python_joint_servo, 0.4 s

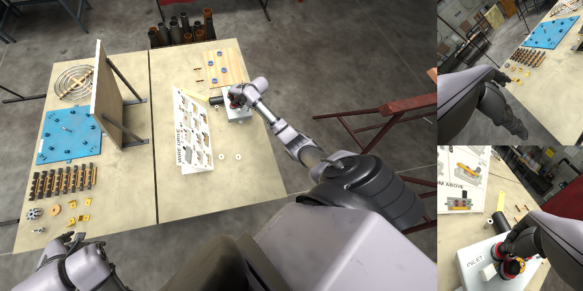R joints 9 29 89 33 -61 -6, 532 -446 108, 1 0 -100, 100 8 1, 0, tips 16 45 124, 21 54 125, 5 48 124, -12 43 56, -28 40 52. L joints -3 29 140 3 -109 49, 381 393 287, 0 0 -100, -78 -63 0, 96, tips 15 12 123, 26 -105 124, 5 -106 125, -16 -106 122, -40 -102 103. Torso joints 637. Base. Camera 200 -35 842, 24 -21 -95, -66 -75 0
right.servo_j([0.153, 0.507, 1.560, 0.569, -1.057, -0.101])
right.gripper.move(0.000)
right.move_thumb(0.016, 0.045, 0.124)
right.move_index(0.021, 0.054, 0.125)
right.move_middle(0.005, 0.048, 0.124)
right.move_ring(-0.012, 0.043, 0.056)
right.move_little(-0.028, 0.040, 0.052)
left.servo_j([-0.056, 0.503, 2.442, 0.045, -1.905, 0.858])
left.gripper.move(0.096)
left.move_thumb(0.015, 0.012, 0.123)
left.move_index(0.026, -0.105, 0.124)
left.move_middle(0.005, -0.106, 0.125)
left.move_ring(-0.016, -0.106, 0.122)
left.move_little(-0.040, -0.102, 0.103)
torso.move(0.637)
base.move(0.000, 0.000, 0.000)

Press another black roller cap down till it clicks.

right.servo_j([0.109, 0.613, 1.581, 0.668, -1.037, -0.088])
right.move_thumb(0.017, 0.057, 0.119)
right.move_index(0.020, 0.045, 0.122)
right.move_middle(0.005, 0.043, 0.121)
right.move_ring(-0.012, 0.042, 0.057)
right.move_little(-0.028, 0.040, 0.051)
left.servo_j([-0.057, 0.511, 2.443, 0.051, -1.906, 0.864])
